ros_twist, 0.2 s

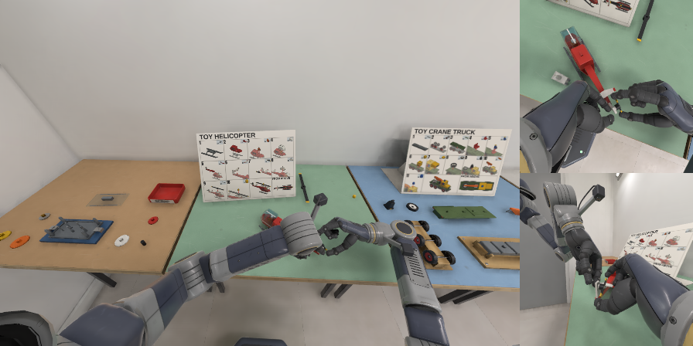R 405 -186 75, -34 78 -52, 49 62 62, 32, tips 15 14 124, 15 79 126, 6 43 74, -10 40 66, -22 39 59. L 380 -163 81, -6 -71 -71, -63 -52 58, 0, tips 15 -36 124, 16 -58 125, 6 -44 75, -10 -40 66, -22 -39 59. Base. Camera 118 3 602, 77 4 -64, 5 -100 0

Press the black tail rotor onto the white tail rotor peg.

right_twist: {linear: {x: -0.001, y: 0.003, z: -0.001}, angular: {x: 0.00, y: 0.00, z: 0.00}}
right_gripper: {position: 0.032}
right_thumb: {thumb_x: 0.000, thumb_y: 0.000, thumb_z: 0.000}
right_index: {index_x: 0.000, index_y: 0.000, index_z: 0.000}
right_middle: {middle_x: 0.000, middle_y: 0.000, middle_z: 0.000}
right_ring: {ring_x: 0.000, ring_y: 0.000, ring_z: 0.000}
right_little: {little_x: 0.000, little_y: 0.000, little_z: 0.000}
left_twist: {linear: {x: 0.000, y: 0.000, z: 0.000}, angular: {x: 0.00, y: 0.00, z: 0.00}}
left_gripper: {position: 0.000}
left_thumb: {thumb_x: 0.000, thumb_y: 0.000, thumb_z: 0.000}
left_index: {index_x: 0.000, index_y: 0.000, index_z: 0.000}
left_middle: {middle_x: 0.000, middle_y: 0.000, middle_z: 0.000}
left_ring: {ring_x: 0.000, ring_y: 0.000, ring_z: 0.000}
left_little: {little_x: 0.000, little_y: 0.000, little_z: 0.000}
cmd_vel: {linear: {x: 0.000, y: 0.000}, angular: {z: 0.00}}
